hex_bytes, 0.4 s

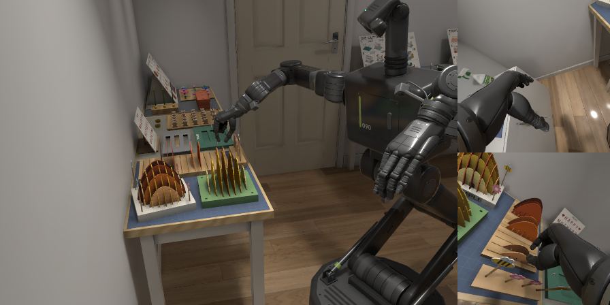R -54 533 1355, -20 98 -2, -98 -20 -5, 4, tips 15 33 124, 16 60 126, 6 44 74, -10 41 66, -21 39 59. L 341 399 711, 0 100 0, 87 0 49, 96, tips 15 12 123, 21 -106 124, 4 -106 125, -13 -107 122, -28 -104 102. Base. Camera 629, -2 40 92, 100 5 0

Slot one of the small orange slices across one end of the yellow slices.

7FA7E189F7E07E97FBF5E800800800800800800800800800800800800800800800800800800800800800000800800800800800800800800800800800800800800800800800800
